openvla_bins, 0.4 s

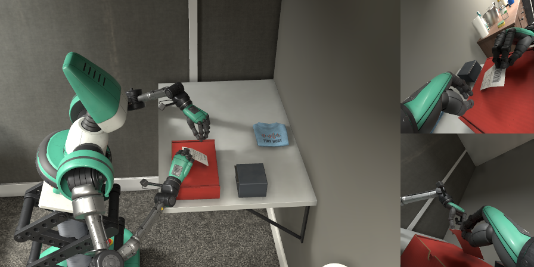R -60 83 1957, 30 -33 90, 24 -88 -40, 0, tips 15 41 124, 24 51 125, 7 52 125, -10 43 56, -22 42 51. L 0 16 2045, 21 88 43, -71 -16 69, 6, tips 15 -36 124, 23 -57 126, 6 -57 125, -9 -40 66, -21 -39 60. Base. Camera 1381, 0 -79 -61

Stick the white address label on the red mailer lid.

127 132 131 128 121 138 0 128 128 128 128 128 128 128 128 128 128 128 128 128 128 128 131 135 124 132 123 131 16 128 128 128 128 128 128 128 128 128 128 128 128 128 128 128 128 128 128
